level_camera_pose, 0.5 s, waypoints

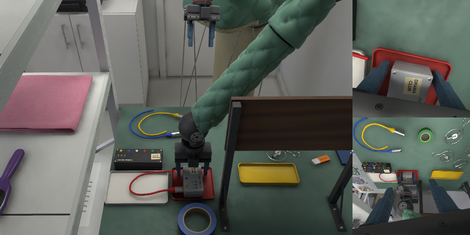R 76 621 1006, -3 85 -53, 97 15 19, 61. L 41 900 682, 0 100 1, 100 0 1, 76. Camera 924, -1 69 72, 100 1 0
R519655502497585447597515519061 L510725421500600501600500501076

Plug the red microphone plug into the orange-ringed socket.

R519655501497585447597515519061 L510717420500600501600500501084
